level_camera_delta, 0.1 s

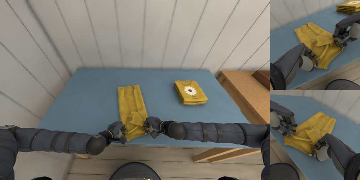R 65 610 228, -33 94 -12, -36 -1 93, 0, tips 16 41 121, 17 56 123, 6 43 72, -10 40 64, -21 39 58. L -61 608 208, 36 93 0, -5 2 -100, 0, tips 16 -41 121, 17 -55 123, 6 -43 71, -10 -40 63, -21 -39 57. Base. Head 0 48. Camera 628, 0 74 67, 100 0 0

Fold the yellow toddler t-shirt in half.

R500497499501501501500t500500499i500499499m500500500r500500500l500500500 L501497499501500500500t500501500i500499500m500500501r500500501l500500500 B500500500 E500500
